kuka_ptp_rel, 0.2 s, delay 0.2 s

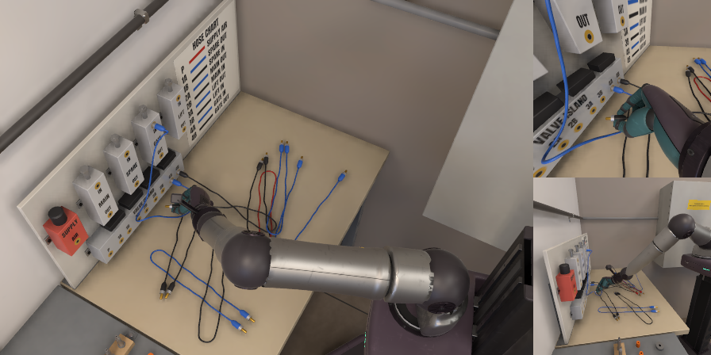R joints -15 78 -39 83 53 -12 68, 700 -213 49, 70 -1 -71, -2 -100 0, 3, tips 15 34 125, 16 57 126, 7 45 63, -10 43 56, -22 42 51. Torso joints 791. Base. Camera 245 507 1280, 16 -57 -80, -96 -27 0

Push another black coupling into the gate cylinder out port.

PTP_REL {A1 -0.26, A2 0.16, A3 -0.37, A4 0.00, A5 0.54, A6 0.33, A7 -0.06}
GRIP(0.0)
SET_middle({middle_x 0.0, middle_y -1.0, middle_z 0.9})
SET_ring({ring_x 0.4, ring_y -0.6, ring_z 1.5})
